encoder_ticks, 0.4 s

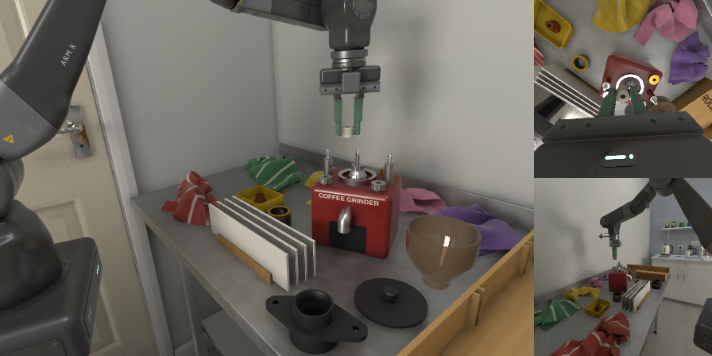R joints -7 48 54 0 78 -56, 694 11 241, 0 0 -100, 89 -46 0, 25. Torso joints 460. Base. Camera 306 -564 396, 31 88 -35, 93 -36 -7
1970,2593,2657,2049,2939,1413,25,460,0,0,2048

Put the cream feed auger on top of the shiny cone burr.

2005,2604,2665,2048,2921,1378,16,460,0,0,2048
